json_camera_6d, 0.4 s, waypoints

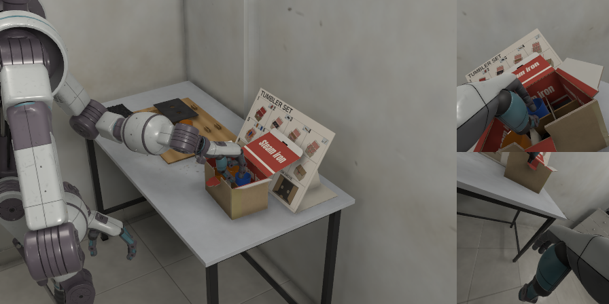R -374 320 1877, 1 85 52, 100 1 -3, 97, tips 22 -1 153, 30 117 154, 6 117 154. L 27 81 2004, 27 77 58, -84 48 -24, 3, tips 21 -41 152, 24 -73 155, 9 -56 79. Base. Camera 1926, -1 -86 -52
{"right": {"position": [-0.374, 0.320, 1.877], "rotation": [0.030, -0.524, 0.851, 0.999, 0.006, -0.031], "gripper": 0.097, "thumb": [0.022, -0.001, 0.153], "index": [0.030, 0.117, 0.154], "middle": [0.006, 0.117, 0.154]}, "left": {"position": [0.027, 0.081, 2.004], "rotation": [0.462, 0.423, -0.779, -0.844, 0.479, -0.240], "gripper": 0.003, "thumb": [0.021, -0.041, 0.152], "index": [0.024, -0.073, 0.155], "middle": [0.009, -0.056, 0.079]}, "base": [0.000, 0.000, 0.000]}

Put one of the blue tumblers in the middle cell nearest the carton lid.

{"right": {"position": [-0.374, 0.320, 1.877], "rotation": [0.030, -0.524, 0.851, 0.999, 0.005, -0.032], "gripper": 0.098, "thumb": [0.022, -0.001, 0.153], "index": [0.030, 0.116, 0.155], "middle": [0.006, 0.117, 0.154]}, "left": {"position": [0.028, 0.081, 2.004], "rotation": [0.462, 0.423, -0.779, -0.844, 0.480, -0.240], "gripper": 0.003, "thumb": [0.021, -0.041, 0.152], "index": [0.024, -0.071, 0.154], "middle": [0.009, -0.056, 0.078]}, "base": [0.000, 0.000, 0.000]}
